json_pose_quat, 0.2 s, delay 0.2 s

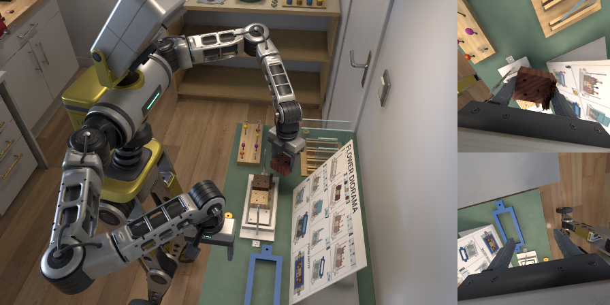R 378 -299 234, 0 -1 -100, -99 -14 0, 78. L 473 135 143, 0 1 -100, 88 -48 -1, 66. Base. Camera 581 -750 1065, -23 67 -71, 95 30 -2
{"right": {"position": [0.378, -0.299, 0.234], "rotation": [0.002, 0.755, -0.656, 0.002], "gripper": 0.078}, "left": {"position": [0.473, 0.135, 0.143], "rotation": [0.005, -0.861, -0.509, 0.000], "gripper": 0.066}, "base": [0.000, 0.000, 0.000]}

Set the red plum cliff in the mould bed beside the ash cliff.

{"left": {"position": [0.446, 0.027, 0.142], "rotation": [0.001, -0.725, -0.689, -0.001], "gripper": 0.050}}
